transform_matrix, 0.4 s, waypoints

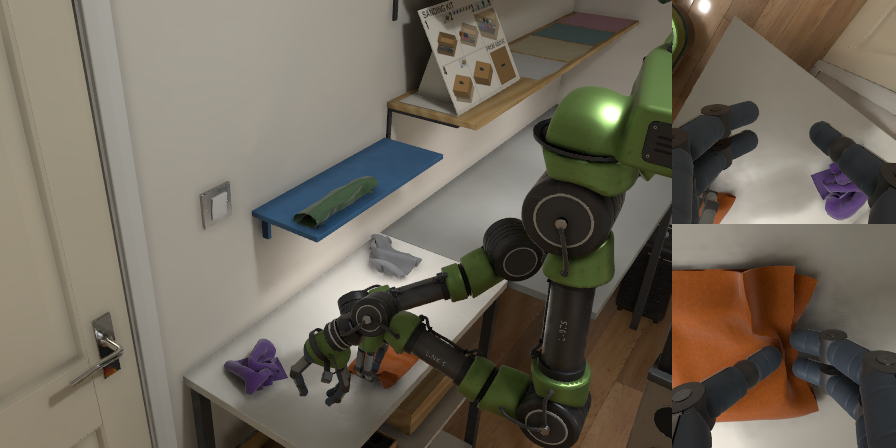R 498 104 17, 0 -3 -100, -11 99 -3, 6, tips 0 -11 142, 12 13 144, -12 13 144. L 470 330 133, 14 9 -99, 81 56 17, 36, tips 0 27 145, 12 -26 147, -12 -26 146. Camera -189 1071 1093, 55 -67 -50, -76 -64 1
right matrix: -0.994 -0.110 0.005 0.498 -0.110 0.993 -0.034 0.104 -0.001 -0.034 -0.999 0.017; gripper: 0.006; thumb: 0.000 -0.011 0.142; index: 0.012 0.013 0.144; middle: -0.012 0.013 0.144
left matrix: -0.571 0.808 0.144 0.470 0.821 0.564 0.094 0.330 -0.006 0.172 -0.985 0.133; gripper: 0.036; thumb: 0.000 0.027 0.145; index: 0.012 -0.026 0.147; middle: -0.012 -0.026 0.146

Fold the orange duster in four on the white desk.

right matrix: -0.994 -0.110 0.004 0.498 -0.110 0.993 -0.034 0.098 0.000 -0.035 -0.999 0.017; gripper: 0.000; thumb: 0.000 -0.007 0.142; index: 0.012 0.009 0.144; middle: -0.012 0.009 0.144
left thumb: 0.000 0.028 0.145; index: 0.012 -0.027 0.147; middle: -0.012 -0.027 0.146
